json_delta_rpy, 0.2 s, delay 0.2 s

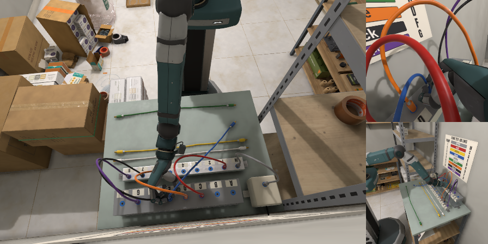R 827 -72 124, 71 47 -52, 55 -84 0, 6, tips 17 31 107, 18 61 107, 6 43 72. Base. Camera 884 -10 827, -44 -3 -90, -2 100 -3

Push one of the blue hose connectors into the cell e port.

{"arm": {"grip": 0.09, "thumb": {"thumb_x": 0.3, "thumb_y": 1.1, "thumb_z": 0.1}}}
